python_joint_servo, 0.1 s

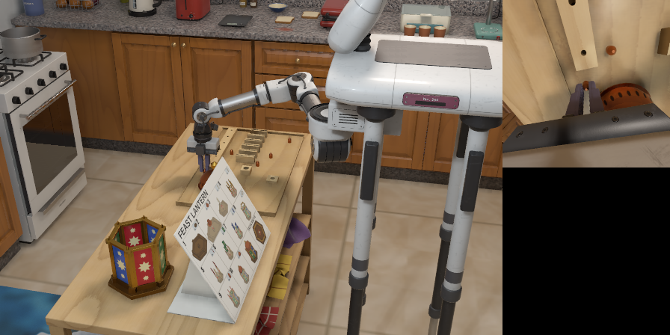R joints 72 97 -104 93 -83 75 109, 725 -241 35, 0 1 -100, -100 -2 0, 11. Torso joints 669. Base. Camera 53 1685 1181, 22 -84 -49, -97 -24 -2
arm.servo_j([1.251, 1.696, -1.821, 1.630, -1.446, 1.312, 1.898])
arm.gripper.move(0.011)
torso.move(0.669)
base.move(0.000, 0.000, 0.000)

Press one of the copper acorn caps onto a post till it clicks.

arm.servo_j([1.250, 1.734, -1.787, 1.660, -1.413, 1.340, 1.917])
arm.gripper.move(0.000)
